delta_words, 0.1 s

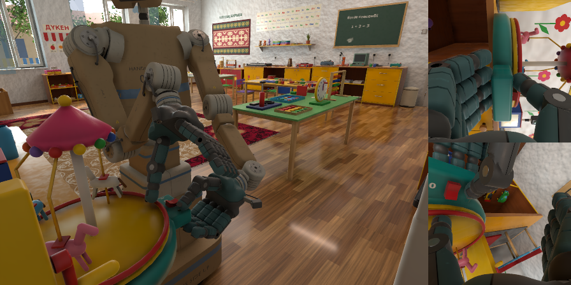R -64 263 495, 25 76 -60, 89 -42 -15, 156, tips 0 -97 180, 43 93 184, 14 93 184, -14 93 184, -43 93 184. L -71 372 522, -68 1 -73, -1 -100 0, 30, tips 0 34 180, 43 -23 184, 14 -23 184, -14 -23 184, -43 -23 184. Camera 1107, -1 34 94, 100 2 0

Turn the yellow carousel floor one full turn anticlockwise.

R left 36 down 2 away 20 tipaway 1 cw 2 tipright 1t500500500i500500500m500500500r500500500l500500500 L up 1 near 1 tipaway 0 close 15t500486497i500507497m500507497r500507497l500507497
